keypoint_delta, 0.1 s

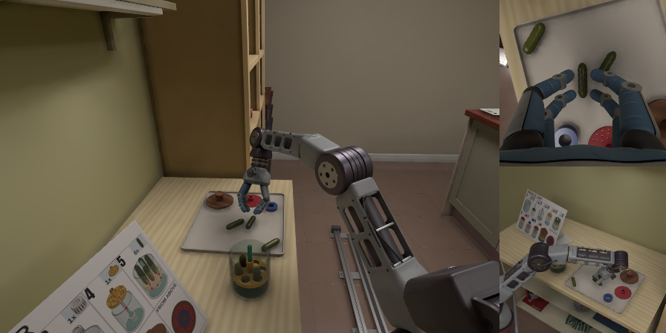R -7 566 862, -19 86 -47, -94 -1 35, 23, tips 18 -20 147, 18 19 147, -18 19 147, -18 -19 147. Base. Camera 626, -1 42 91, 100 3 0

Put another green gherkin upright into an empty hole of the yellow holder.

R500511500503500498495500501t500501500i500500500m500500500r500500500
